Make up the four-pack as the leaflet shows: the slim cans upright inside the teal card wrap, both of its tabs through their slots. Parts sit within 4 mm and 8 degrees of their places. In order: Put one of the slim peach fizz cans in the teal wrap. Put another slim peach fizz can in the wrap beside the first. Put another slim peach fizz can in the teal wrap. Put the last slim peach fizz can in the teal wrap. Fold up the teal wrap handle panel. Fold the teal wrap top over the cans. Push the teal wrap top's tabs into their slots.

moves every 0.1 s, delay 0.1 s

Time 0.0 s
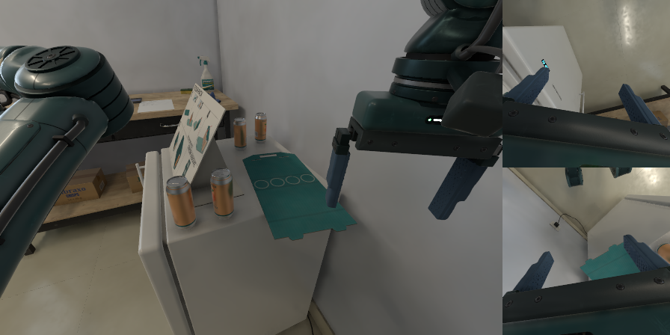C531 R540542297500600500401500517110e606500264 L381558339500600500402500517110e450512312 E510531

hold
R500498500 L500498500
R500493500e500493500 L500493500e500493500
R500485500e500484500 L500485500e500485500
R500479500e500479500 L500479500e500479500
R500474500e499478500 L500474500e499477499
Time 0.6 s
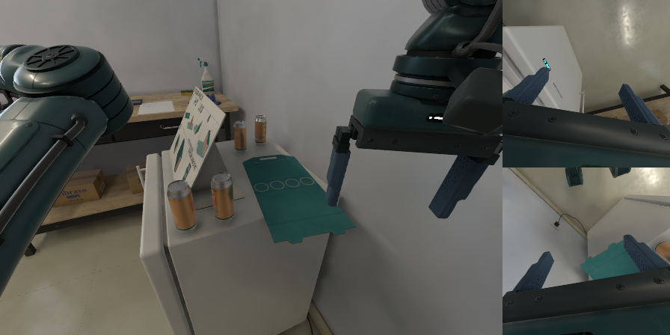C531 R540542297500600500401500517110e606500264 L381557339500600500402500517110e450512312 E510531

R500474500e499478500 L500474500e499477499
R500477500e500478500 L500477500e500478500
R500479500e500478500 L500479500e500478500
R500480500e500479500 L500480500e500479500
R500479500e500479500 L500479500e500479500
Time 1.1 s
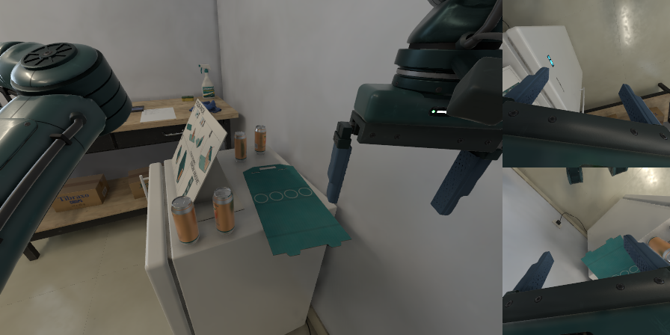C531 R540541297500600500401500517110e606499264 L381556339500600500402500517110e450511312 E510531

R500479500e500479500 L500479500e500480500
R500480500e500479500 L500480500e500479500
R500480500e500479500 L500480500e500479500
R500482500e501480500 L500482500e500480500
R500487500e501482501 L500486500e501483501
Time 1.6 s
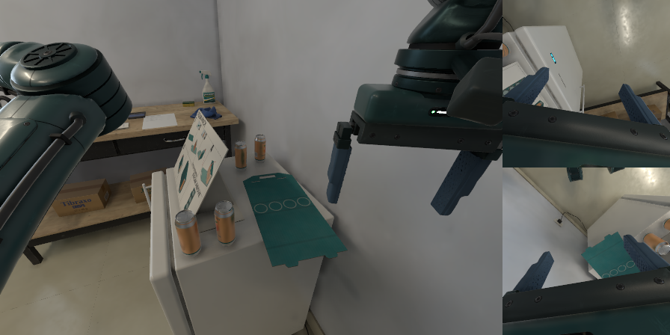C531 R540541297500600500401500517110e606499264 L381557339500600500402500517110e450512312 E510531

R500493500 L500493500
hold
hold
hold
hold
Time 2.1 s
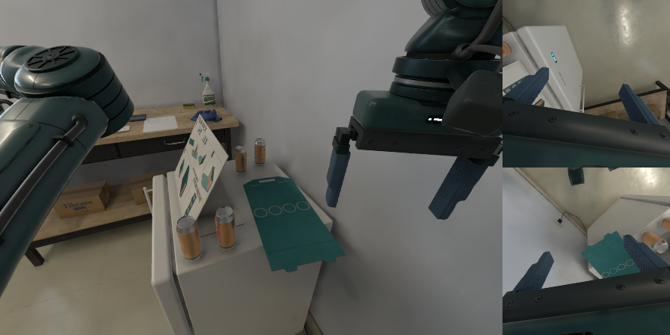C531 R540542297500600500401500517110e606500264 L381558339500600500402500517110e450512312 E510531

hold
B501500504
R500500500 B503501512
B506501523
B510502534
B512503544
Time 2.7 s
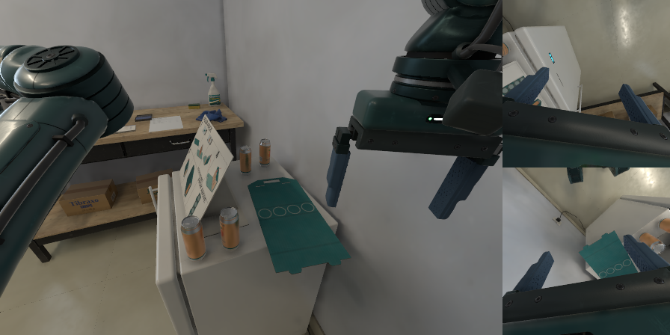C531 R540542297500600500401500517110e605500266 L381558339500600500402500517110e449512312 E510531

B514504553
B516504561
B518504567
B520505572
B521506577
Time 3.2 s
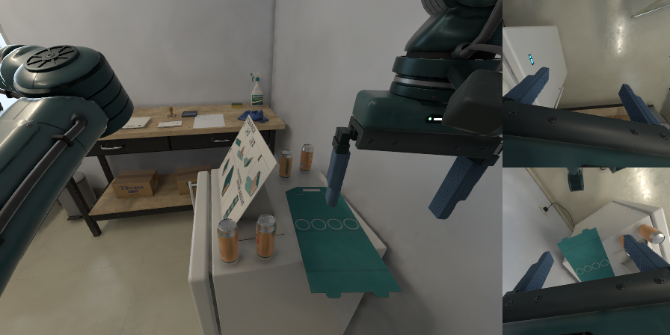C531 R540542297500600500401500517110e604500268 L381558339500600500402500517110e447512312 E510531

B521506579
B522506581
B521506579
B521506579
B520505575
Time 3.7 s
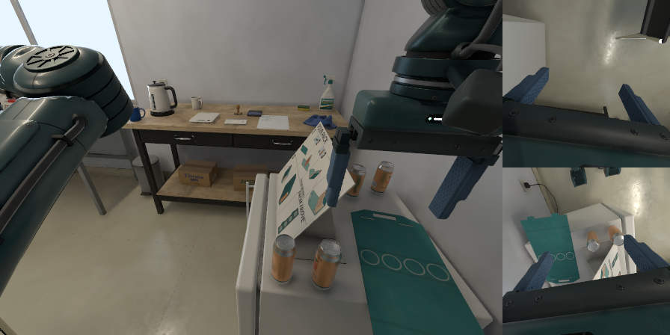C531 R540542297500600500401500517110e604500268 L381558339500600500402500517110e447512312 E510531

B519505571
B518504565
B516504557
B513503550
B510503540
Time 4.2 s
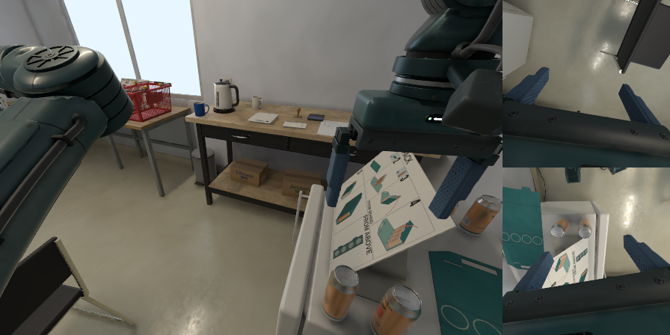C531 R540542297500600500401500517110e605500266 L381558339500600500402500517110e449512312 E510531

B508502530
B506501519
B503500509
hold
hold
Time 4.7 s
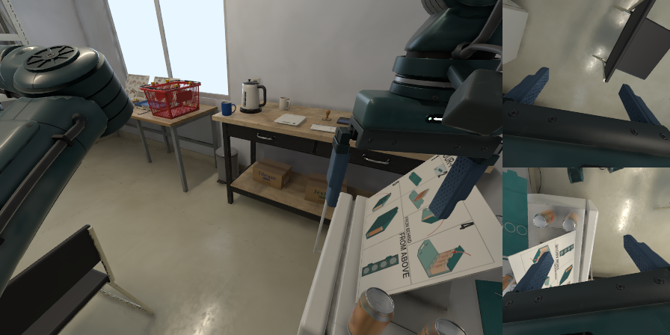C531 R540542297500600500401500517110e606500264 L381558339500600500402500517110e450512312 E510531

hold
hold
hold
E489501
E465503
E433507
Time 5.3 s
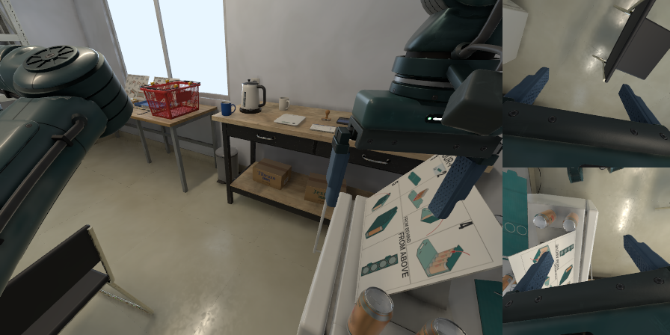C531 R539542298500600500401500515110e605500266 L379558337500600500401500515110e448512311 E508531

E401510
E375513
E356514
E349515
E352514
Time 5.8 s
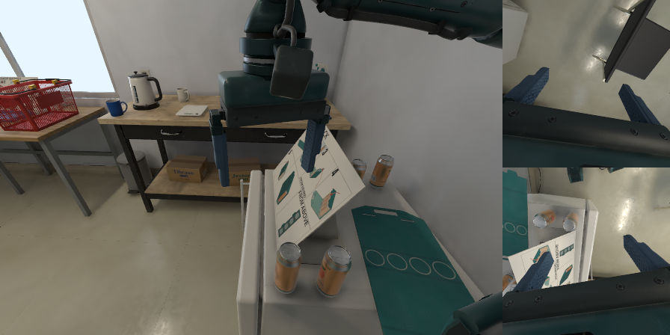C534 R493541308500600500409500458110e566498318 L338556251500600500409500458110e410511269 E475534

E367513
E391511
E423508
hold
hold
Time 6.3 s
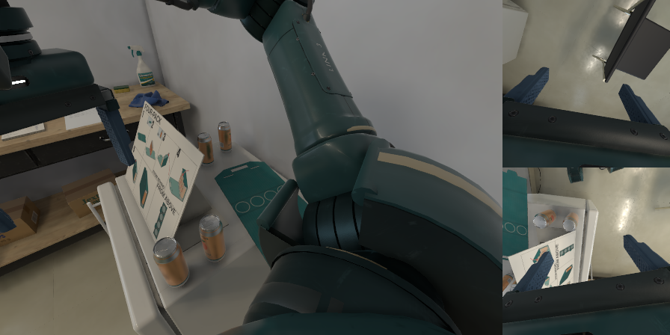C538 R447539289500600500451500413110e500497340 L354555153500600500451500413110e403509210 E439538

hold
hold
hold
hold
hold
R506501513501503501475
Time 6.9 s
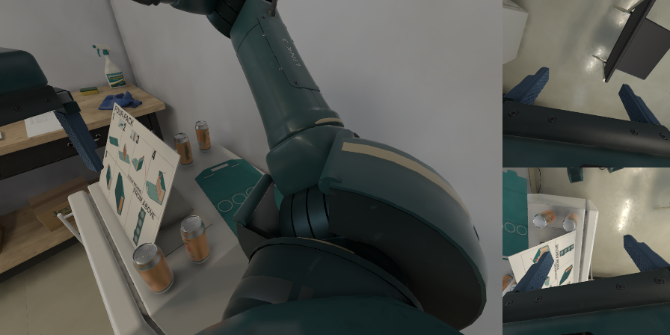C538 R445539287500600500454500411110e496497340 L357555148500600500454500411110e404509206 E437538

R513502527502506502500
R518503539502508503500
R521503544503509504500e540515519
R522503547504510504500e543517517
R523503548504511504500e543522516
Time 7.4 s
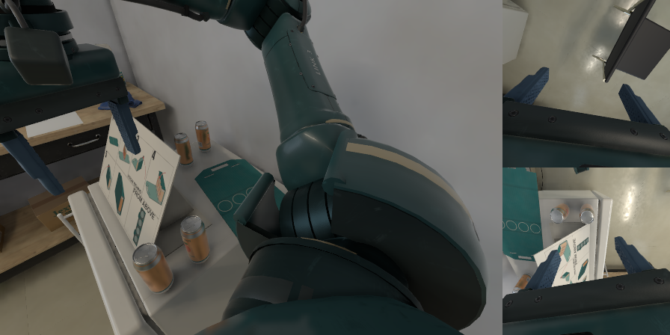C538 R454541307494600505442501419085e514504349 L357555148500600500454500411110e404509206 E437538

R523504549504511504500e541525513
R522504548504511503500e538525510
R522503548504511503500e535526507
R520504549504510504500e533528505
R517507550504511504500e530528503
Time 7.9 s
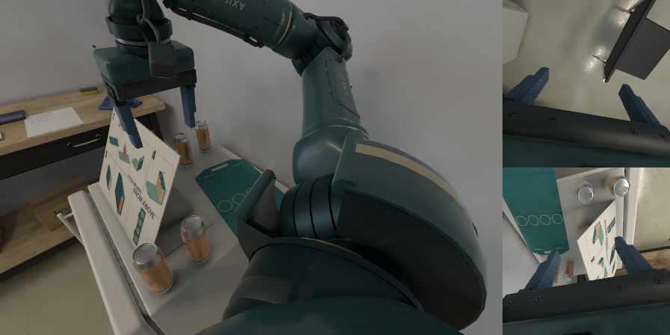C538 R466543333489599513427501432085e534519355 L357555148500600500454500411110e404509206 E437538

R513509551504511504500e525525501
R508511552505509504500
R503514553507507503500
R498517552507506503500
R493518551507506503500
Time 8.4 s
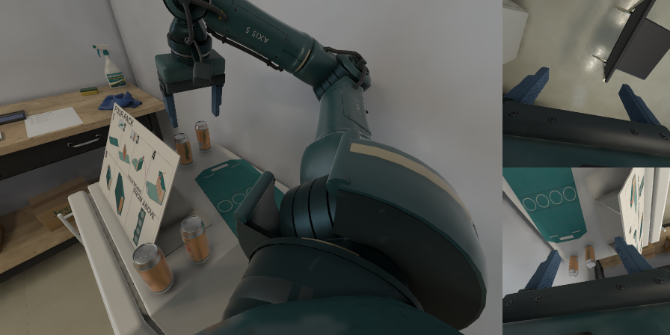C538 R469550360485596523417500444085e544531355 L357555148500600500454500411110e404509206 E437538

R489520551507506503500
R487521549507505503500
R487521548507504503500
R487521549507505503500
R486520548507505503500
